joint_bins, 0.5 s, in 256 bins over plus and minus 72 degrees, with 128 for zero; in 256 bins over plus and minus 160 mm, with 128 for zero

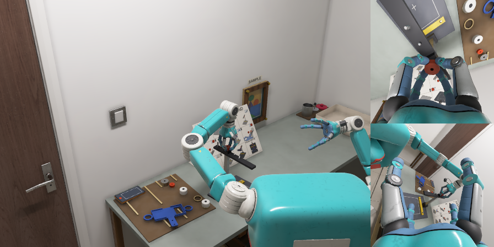R joints 54 33 -2 105 125 -80 58, 391 -106 405, -28 96 -7, 96 28 1, 126, tips 0 -73 123, 72 0 123, 0 72 123, -72 0 123. L joints 93 52 -64 76 -85 103 -169, 550 244 251, 2 1 -100, -84 55 -1, 21, tips 0 17 122, 17 0 122, 0 -18 122, -17 0 122. Torso joints 366. Base. Camera -1064 450 1253, 88 0 -47, -1 -100 -3

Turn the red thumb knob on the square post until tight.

128 128 128 128 128 128 128 255 128 128 128 128 128 128 128 128 128 128 128 128 128 128 128 128 129 128 144 59 128 149 139 157 128 146 128 98 146 98 128 146 128 128 128 128
